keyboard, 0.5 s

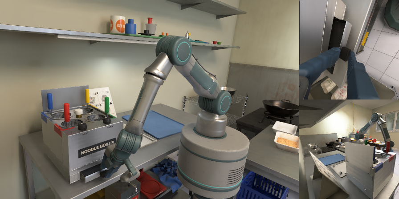R -145 556 748, -36 85 38, 59 53 -61, 26. Base. Camera 602, 2 27 96, 100 -6 0

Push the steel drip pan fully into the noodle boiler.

> a25 f2 w25 x26
